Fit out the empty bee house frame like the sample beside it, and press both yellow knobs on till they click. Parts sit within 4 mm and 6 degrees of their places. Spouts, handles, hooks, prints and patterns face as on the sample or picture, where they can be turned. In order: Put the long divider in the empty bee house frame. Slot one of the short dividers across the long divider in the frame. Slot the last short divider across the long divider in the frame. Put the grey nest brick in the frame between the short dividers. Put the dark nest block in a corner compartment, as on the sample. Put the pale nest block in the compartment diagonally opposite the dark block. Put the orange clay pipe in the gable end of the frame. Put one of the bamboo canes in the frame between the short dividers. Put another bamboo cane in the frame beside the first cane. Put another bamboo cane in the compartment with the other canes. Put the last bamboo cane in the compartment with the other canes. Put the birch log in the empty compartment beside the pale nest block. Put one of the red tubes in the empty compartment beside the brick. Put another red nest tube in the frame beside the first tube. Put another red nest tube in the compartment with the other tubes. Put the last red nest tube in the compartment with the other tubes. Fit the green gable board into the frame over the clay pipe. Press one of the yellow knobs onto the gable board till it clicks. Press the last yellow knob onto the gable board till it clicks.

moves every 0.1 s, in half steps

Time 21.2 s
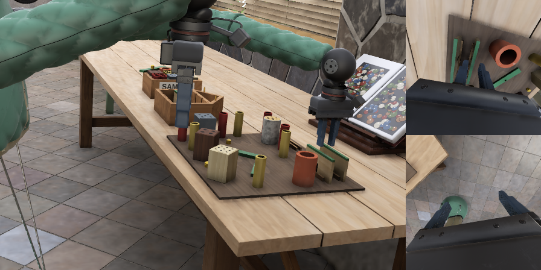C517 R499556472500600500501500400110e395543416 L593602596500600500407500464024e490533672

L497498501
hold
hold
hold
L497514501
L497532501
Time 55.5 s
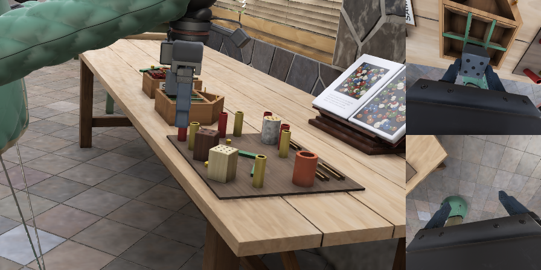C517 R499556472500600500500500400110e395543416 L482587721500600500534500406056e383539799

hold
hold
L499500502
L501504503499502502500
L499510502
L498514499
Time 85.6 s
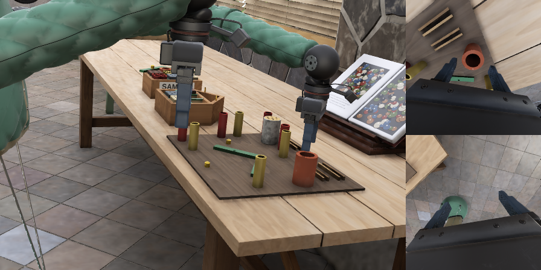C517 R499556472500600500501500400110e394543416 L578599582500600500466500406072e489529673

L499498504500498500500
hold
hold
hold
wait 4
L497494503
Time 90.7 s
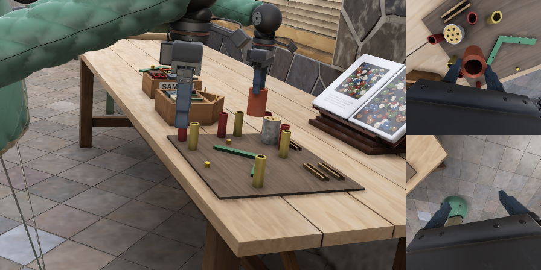C517 R499556472500600500500500400110e394543416 L548581654500600500466500406052e460516746

L453496611e445514573
L453496611e441518571
L451496610e438516568
L451496610
L454496609
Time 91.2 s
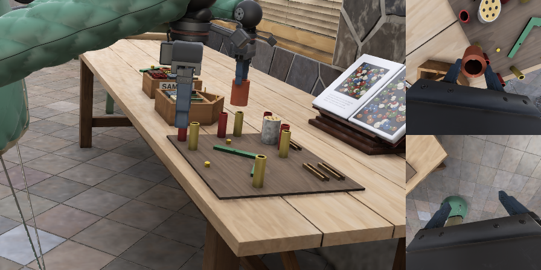C517 R499556472500600500500500400110e394543416 L536581682500600500466500406052e441520767

L454496609
L452498608e433522555
L452496608e430518551
L453496611e429522549
L454496609e431524543
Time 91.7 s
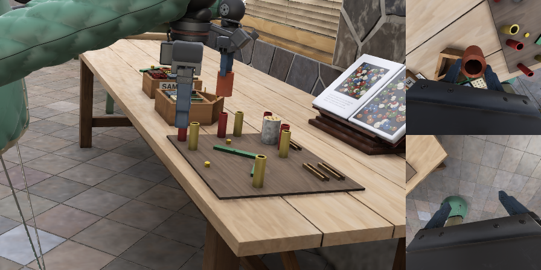C517 R499556472500600500500500400110e394543416 L524581710501600499466500406052e420526783

L455500605502500501500
L456502599
L467508577
L476516553
L487522527
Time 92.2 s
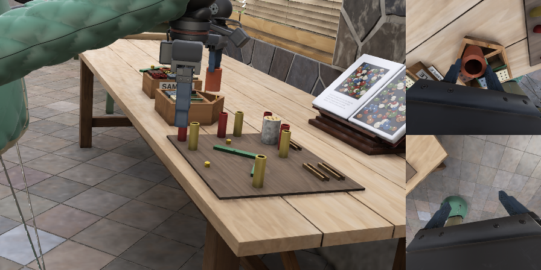C517 R499556472500600500500500400110e394544416 L515583732500600500466500406052e404533792

L495520507
L498512499
hold
hold
hold
hold
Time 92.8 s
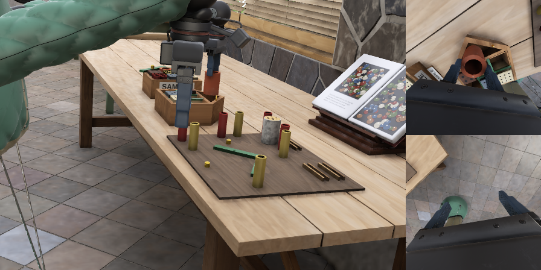C517 R499556472500600500500500400110e394544416 L515587733500600500466500406052e403534793

hold
hold
hold
L499496497
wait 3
L498502499
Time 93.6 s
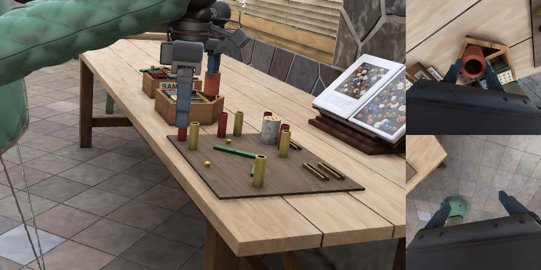C517 R499556472500600500500500400110e394544416 L515587733500600500466500406052e403534793

L497506501
L497510501e510496496
L497514501e510496496
L498522499
L496536499
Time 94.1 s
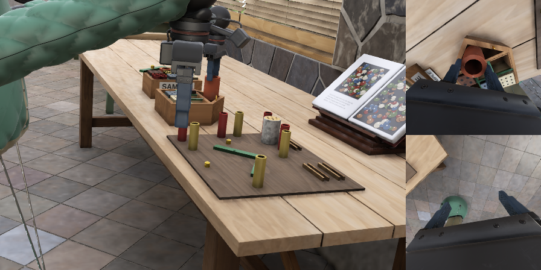C517 R499556472500600500500500400110e394543416 L515592733500600500466500406052e403535793

L496544499
L497550501
L497550501
L498542499
L498532499e515504495
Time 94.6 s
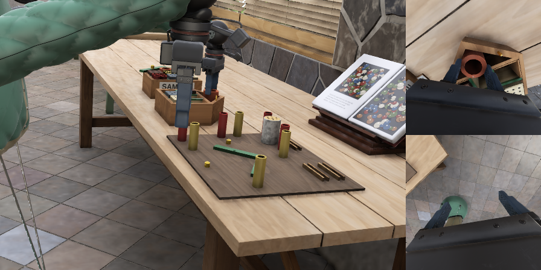C517 R499556472500600500500500400110e394543416 L515605733500600500466500406052e404538793

L498518499e513496494
hold
hold
L497498501500500500500
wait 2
L499500502500500500514
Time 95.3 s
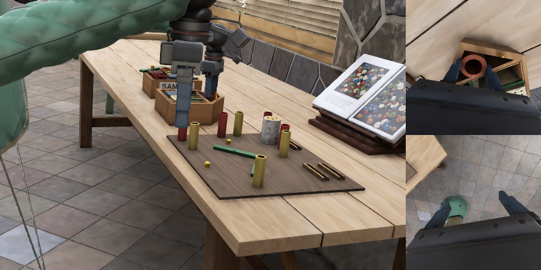C517 R499556472500600500500500400110e394544416 L515606733501600500466501406052e404538793

hold
hold
hold
L498494499
L498476499
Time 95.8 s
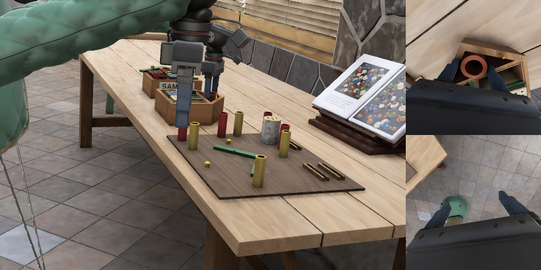C517 R499556472500600500500500400110e394544416 L515607733500600500466500406066e404538793

L500460496500500500478
L508456475
L518464449
L531474422
L540484406e587472455
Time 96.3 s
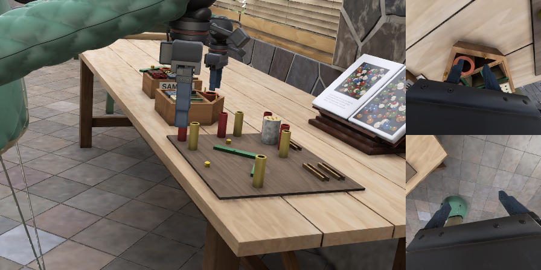C517 R499556472500600500500500400110e394544416 L519598724500600500466500406044e411535790

L544494397e592468449
L543496394e594472443
L542496396e594480439
L542496396e590484437
L541498398e590484431
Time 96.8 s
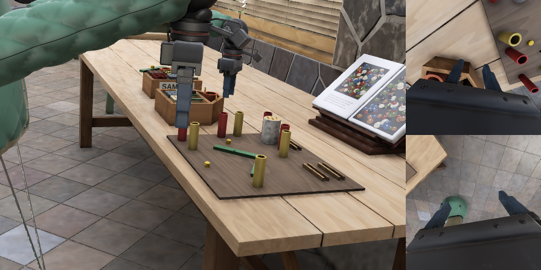C517 R499556472500600500501500400110e394543416 L530597697500600501466501406044e432528776

L540498402
L535498413498498499500
L530500430
L520500450
L512504470e532498468
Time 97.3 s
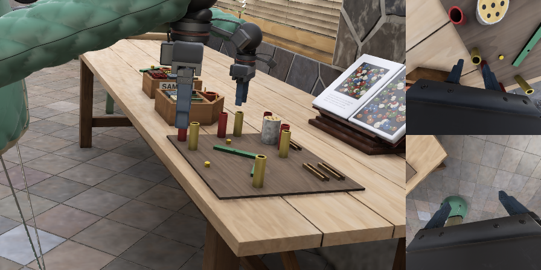C517 R499556472500600500501500400110e394543416 L539598676500600500467500406044e448526763

L504502489
hold
hold
L497498501
hold
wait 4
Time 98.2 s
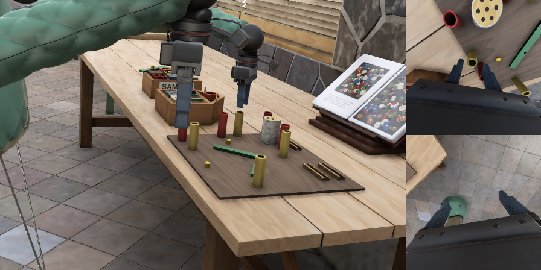C517 R499556472500600500500500400110e394543416 L540599674500600500467500406044e449525761

L496498505
hold
hold
hold
L499510502
L499524502
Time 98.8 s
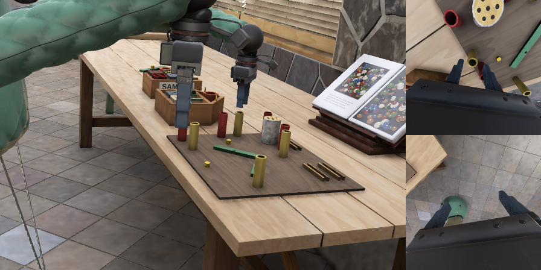C517 R499556472500600500500500400110e394543416 L540599674500600500467500406044e449525762

L499532504
L499530504
L499522504
L497514501
hold
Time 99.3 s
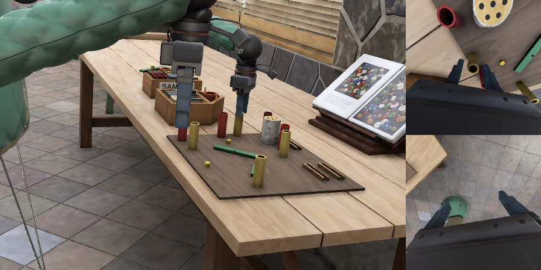C517 R499556472500600500500500400110e394543416 L540606675500600500467500406044e450529762

L497500501
L499498502500500500495
hold
L497498501500500500495
L497496501500500500495
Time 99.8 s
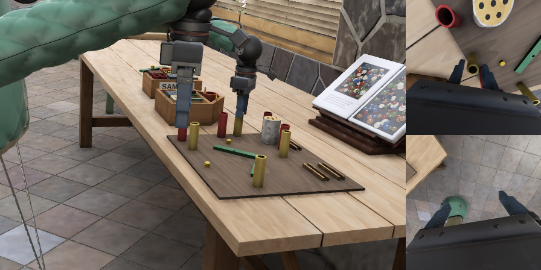C517 R499556472500600500500500400110e394543416 L540607675500600500467500406039e450529762

hold
hold
hold
hold
hold
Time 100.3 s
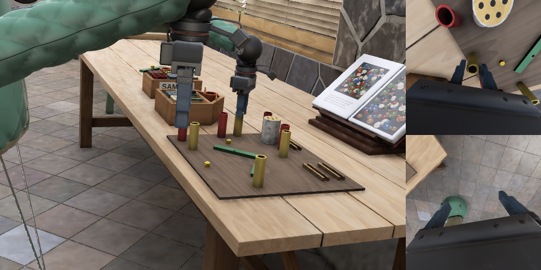C517 R499556472500600500500500400110e394543416 L540607675500600500467500406034e450529762

L499498502500500500495
hold
L497498503498500499495
hold
L497498501500500500495
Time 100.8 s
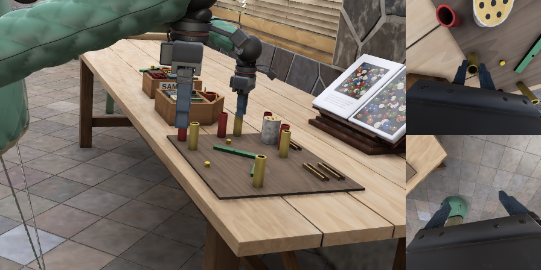C517 R499556472500600500500500400110e394543416 L540607675500600500467500406027e450529762

hold
L499498502500500500495
hold
hold
L497498501501500498504
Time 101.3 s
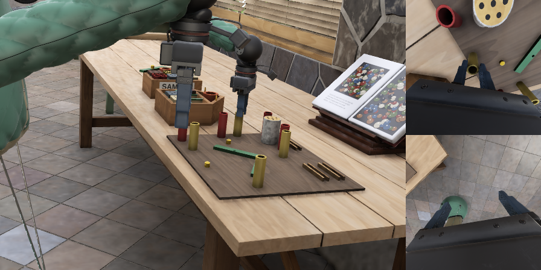C517 R499556472500600500500500400110e394543416 L540607675500600500467500406027e450529762

hold
hold
L497476503e505492493
L495450507e500482496
L484420517500502500500e487472506
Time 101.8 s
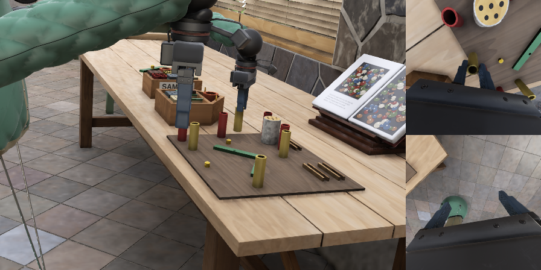C517 R499556472500600500500500400110e394543416 L540601675501600500466501406026e449527762

L472408532499504502500e474472517
L457412552500506500500e456480534
L443430567500506500500e440488547
L430454582500508500500
L426474587499508502500
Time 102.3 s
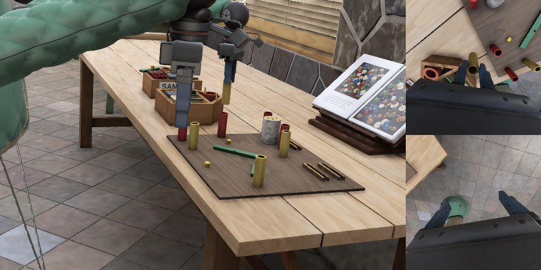C517 R499556472500600500500500400110e394543416 L526583691501600500461500408026e434522774

L425488590499508502500
L425496589500508500500e417524555
L425498589500508500500
L423496590500510500500
L426498587501510503500
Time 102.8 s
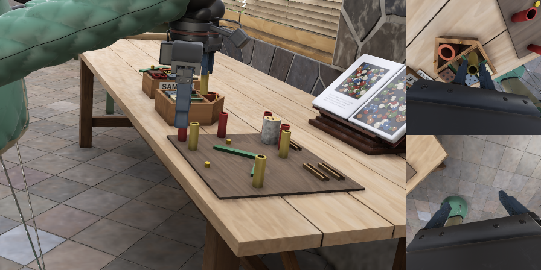C517 R499556472500600500500500400110e394543416 L507582713501600500454500411026e409530790

L431498580501508503500
L444500564502506501500
L458500550500504500500
L472502532
L481504520500502500500
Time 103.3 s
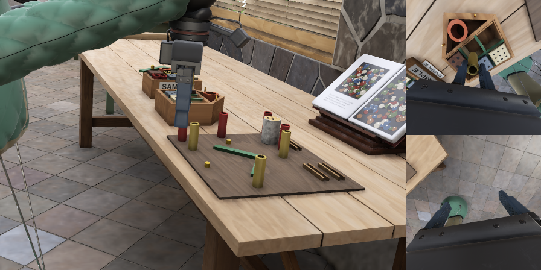C517 R499556472500600500500500400110e394543416 L496583727500600500450500413026e391538797

L489502511
hold
hold
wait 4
L499498497
hold
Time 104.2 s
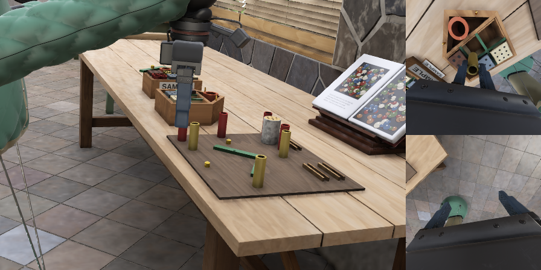C517 R499556472500600500500500400110e395543416 L495584728500600500450500414026e390539798

hold
hold
L497502501e510490496
L499506502502500501500
L500510500
L498516499
